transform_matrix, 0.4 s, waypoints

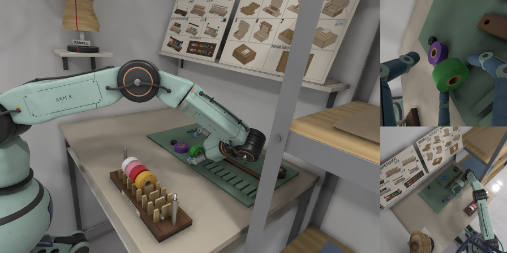R 510 -159 52, 2 89 -46, -1 -46 -89, 80, tips 0 -49 147, 41 25 146, -41 25 146. Base. Camera -11 -727 450, 60 71 -37, 78 -62 8
matrix: 1.000 -0.006 0.016 0.510 -0.017 -0.462 0.887 -0.159 0.002 -0.887 -0.462 0.052; gripper: 0.080; thumb: 0.000 -0.049 0.147; index: 0.041 0.025 0.146; middle: -0.041 0.025 0.146
base: 0.000 0.000 0.000

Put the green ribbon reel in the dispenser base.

matrix: 1.000 -0.011 0.016 0.510 -0.018 -0.782 0.623 -0.149 0.006 -0.624 -0.782 0.058; gripper: 0.081; thumb: 0.000 -0.048 0.147; index: 0.041 0.024 0.146; middle: -0.042 0.024 0.146
